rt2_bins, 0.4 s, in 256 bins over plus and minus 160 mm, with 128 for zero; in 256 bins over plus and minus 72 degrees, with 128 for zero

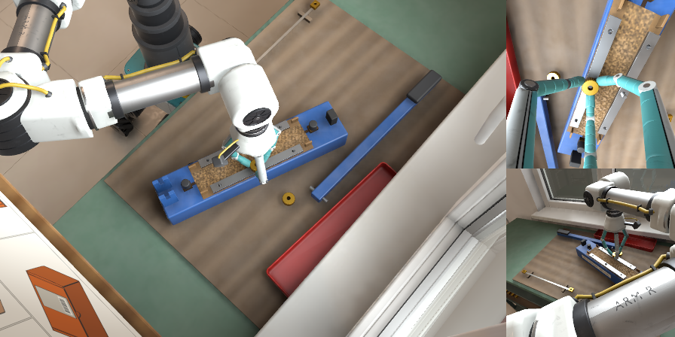R 550 -283 94, 0 0 -100, -77 64 1, 21, tips 0 -16 199, 14 9 199, -15 8 199. Base. Camera 818 -594 1136, -24 27 -93, 82 57 -5

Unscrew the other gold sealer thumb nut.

0 129 128 128 128 128 214 246 128 129 127 127 127 127 129 128 127 128 128 128
